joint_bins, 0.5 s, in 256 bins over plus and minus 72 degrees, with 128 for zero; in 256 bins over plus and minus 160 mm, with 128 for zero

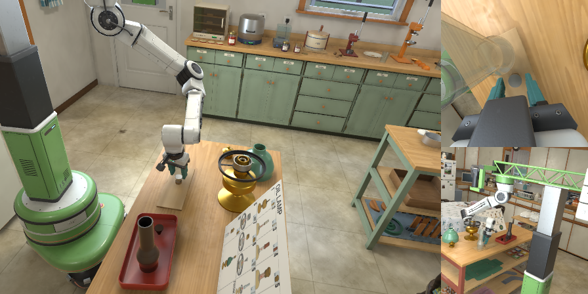R joints -23 57 113 96 -48 -88 -159, 625 -175 60, 7 23 -97, 95 -30 0, 45. Torso joints 608. Base. Camera 783 -1097 840, 0 83 -56, 99 6 9

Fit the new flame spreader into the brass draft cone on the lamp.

128 127 129 126 130 130 129 123 128 128 128 128
